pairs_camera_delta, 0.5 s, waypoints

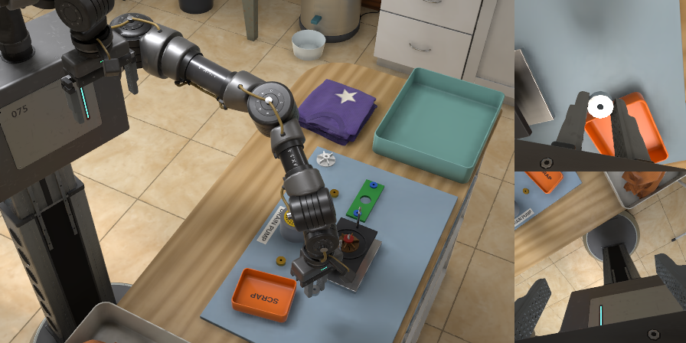R -280 -131 1254, 1 69 72, -73 50 -47, 110. L 133 271 1568, 0 69 73, -84 40 -37, 25. Base. Camera 2281, -1 -70 -72

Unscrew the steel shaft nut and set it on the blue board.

R: position x=+1 y=-1 z=+1 | L: position x=+0 y=+62 z=+62 rotation rx=-0.5 ry=+8.3 rz=+8.4 grip=-10 | base forward=+0 left=+0 turn_left=+0.0
